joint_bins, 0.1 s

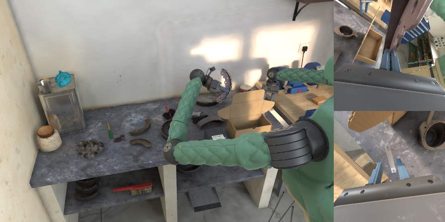R joints 72 48 -86 76 -89 80 -120, 875 -396 136, -12 14 -98, 56 83 5, 38. L joints 53 30 -44 93 -70 84 -31, 782 24 377, -30 -81 -50, -91 9 41, 3. Torso joints 828. Base. Camera -413 845 1209, 78 -28 -57, -36 -93 -4

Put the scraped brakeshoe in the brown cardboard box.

131 132 131 134 130 128 129 84 132 122 124 126 125 130 144 0 128 128 128 128
